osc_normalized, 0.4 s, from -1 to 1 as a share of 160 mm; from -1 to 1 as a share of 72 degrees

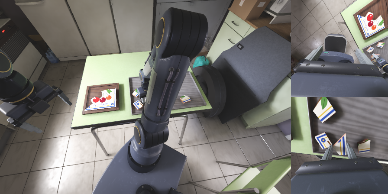R 198 -424 61, 0 0 -100, -62 -78 0, 43. L 373 -59 318, 0 0 -100, 0 -100 0, 110. Base. Head -60 55. Camera 7 -64 686, 28 -49 -82, -87 -49 0

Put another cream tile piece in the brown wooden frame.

[0.404, 0.240, 0.054, -0.002, 0.002, 0.446, 0.41, 0.000, 0.000, 0.000, 0.000, 0.000, 0.000, -1.00, 0.000, 0.000, 0.000, 0.000, 0.000]
